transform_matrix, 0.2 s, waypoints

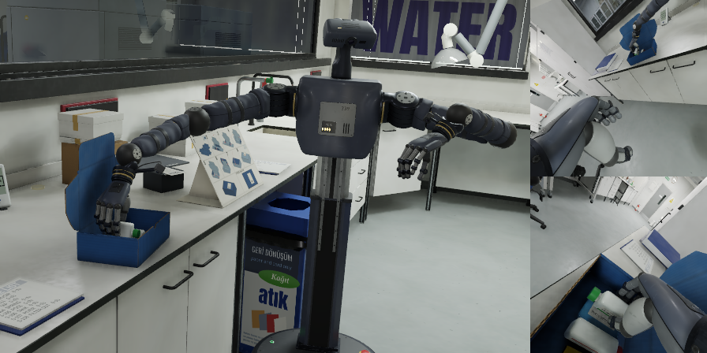R 687 -564 66, 4 1 -100, 100 -3 4, 21, tips 14 26 125, 21 61 126, 4 62 125, -13 61 122, -29 59 109. L 470 233 253, 10 -15 -98, -56 81 -18, 54, tips 15 -12 124, 21 -81 126, 4 -82 126, -12 -82 122, -28 -84 109. Base. Camera 2189 39 622, -96 -13 -23, -15 99 6
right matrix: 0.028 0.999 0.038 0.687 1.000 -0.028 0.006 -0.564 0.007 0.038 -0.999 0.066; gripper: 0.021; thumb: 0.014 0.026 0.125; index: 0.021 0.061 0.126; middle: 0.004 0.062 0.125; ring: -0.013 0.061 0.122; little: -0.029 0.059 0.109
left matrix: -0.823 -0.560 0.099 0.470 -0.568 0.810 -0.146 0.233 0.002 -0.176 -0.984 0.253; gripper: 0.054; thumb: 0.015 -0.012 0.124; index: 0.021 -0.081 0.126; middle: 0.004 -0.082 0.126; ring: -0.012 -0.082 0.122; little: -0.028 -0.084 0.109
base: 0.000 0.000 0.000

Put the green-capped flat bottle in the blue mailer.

right matrix: 0.027 0.999 0.034 0.688 1.000 -0.027 -0.002 -0.564 -0.001 0.034 -0.999 0.053; gripper: 0.006; thumb: 0.015 0.050 0.117; index: 0.020 0.046 0.120; middle: 0.004 0.056 0.123; ring: -0.012 0.058 0.121; little: -0.029 0.057 0.109
left matrix: -0.823 -0.560 0.098 0.471 -0.568 0.810 -0.147 0.233 0.002 -0.177 -0.984 0.252; index: 0.021 -0.081 0.125; ring: -0.012 -0.082 0.121
base: 0.000 0.000 0.001
